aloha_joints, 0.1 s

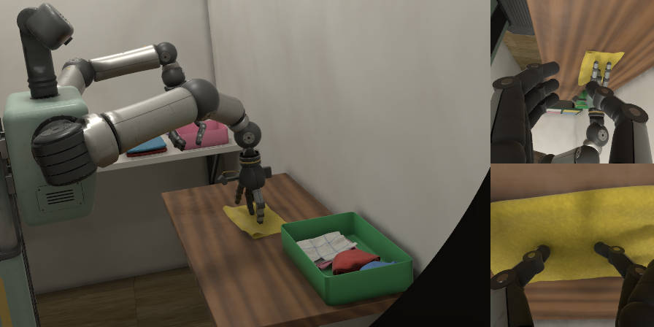R joints 101 -19 -123 55 -65 29 78, 568 128 18, 1 0 -100, 0 100 0, 56, tips 0 -38 145, 23 103 129, 0 36 146, -23 102 130. L joints 136 76 -128 94 -84 44 -71, 459 403 190, 0 -58 -82, 100 0 0, 33, tips 0 27 145, 23 -24 147, 0 -25 147, -23 -24 147. Torso joints 648. Base. Camera 53 -1603 686, 27 92 -27, 95 -30 -9
[2.365, 1.326, -2.242, 1.637, -1.469, 0.770, -1.238, 0.26, 0.000, 0.027, 0.145, 0.023, -0.024, 0.147, 0.000, -0.025, 0.147, -0.023, -0.024, 0.147, 1.768, -0.334, -2.141, 0.954, -1.126, 0.503, 1.356, 0.44, 0.000, -0.038, 0.145, 0.023, 0.103, 0.129, 0.000, 0.036, 0.146, -0.023, 0.102, 0.130, 0.648, 0.000, 0.000, 0.000]

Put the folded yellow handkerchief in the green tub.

[2.362, 1.321, -2.243, 1.632, -1.466, 0.772, -1.239, 0.27, 0.000, 0.026, 0.145, 0.023, -0.024, 0.147, 0.000, -0.025, 0.147, -0.023, -0.024, 0.147, 1.758, -0.338, -2.149, 0.943, -1.122, 0.503, 1.352, 0.48, 0.000, -0.040, 0.145, 0.023, 0.103, 0.129, 0.000, 0.038, 0.147, -0.023, 0.103, 0.129, 0.647, 0.000, 0.000, 0.000]
